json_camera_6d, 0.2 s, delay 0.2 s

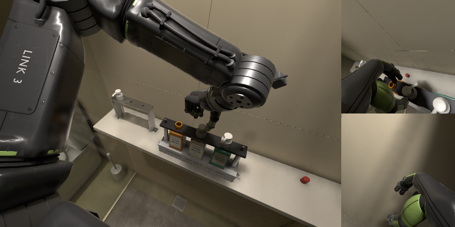R 324 -266 55, 7 52 85, 25 -83 49, 52, tips 15 13 124, 24 81 126, 6 80 125, -10 40 66, -21 39 59. L 95 20 447, -1 72 70, 35 66 -67, 40, tips 15 -19 124, 24 -74 125, 6 -74 125, -10 -40 66, -22 -39 59. Base. Head 25 44. Camera 537, 0 -72 -69
{"right": {"position": [0.324, -0.266, 0.055], "rotation": [-0.966, -0.180, 0.186, 0.250, -0.835, 0.491], "gripper": 0.052, "thumb": [0.015, 0.013, 0.124], "index": [0.024, 0.081, 0.126], "middle": [0.006, 0.080, 0.125], "ring": [-0.010, 0.040, 0.066], "little": [-0.021, 0.039, 0.059]}, "left": {"position": [0.095, 0.020, 0.447], "rotation": [0.938, -0.237, 0.252, 0.346, 0.656, -0.671], "gripper": 0.040, "thumb": [0.015, -0.019, 0.124], "index": [0.024, -0.074, 0.125], "middle": [0.006, -0.074, 0.125], "ring": [-0.010, -0.040, 0.066], "little": [-0.022, -0.039, 0.059]}, "base": [0.000, 0.000, 0.000], "head": [0.432, 0.762]}

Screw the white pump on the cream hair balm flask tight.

{"right": {"position": [0.325, -0.266, 0.055], "rotation": [-0.966, -0.179, 0.187, 0.250, -0.835, 0.491], "gripper": 0.052, "thumb": [0.015, 0.013, 0.124], "index": [0.024, 0.081, 0.126], "middle": [0.006, 0.081, 0.125], "ring": [-0.010, 0.040, 0.066], "little": [-0.022, 0.039, 0.059]}, "left": {"position": [0.097, 0.044, 0.466], "rotation": [0.609, -0.543, 0.578, 0.793, 0.425, -0.437], "gripper": 0.033, "thumb": [0.015, -0.026, 0.124], "index": [0.024, -0.068, 0.125], "middle": [0.006, -0.068, 0.125], "ring": [-0.010, -0.040, 0.065], "little": [-0.021, -0.039, 0.059]}, "base": [0.000, 0.000, 0.000], "head": [0.429, 0.762]}
